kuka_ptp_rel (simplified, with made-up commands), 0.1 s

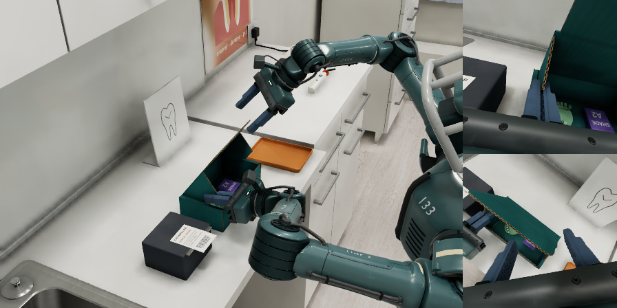R joints 128 47 -102 102 -89 68 12, 547 -173 237, 65 19 -73, 59 -73 34, 70. L joints 105 12 -117 103 15 -74 114, 592 -20 91, 97 -13 -19, -13 -99 0, 2. Torso joints 271. Base. Camera 189 895 867, 30 -78 -55, -94 -33 -4

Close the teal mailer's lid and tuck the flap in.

R: PTP_REL {A1 -1.51, A2 -3.41, A3 1.45, A4 -6.69, A5 4.36, A6 2.28, A7 -9.89}
L: GRIP(0.0)
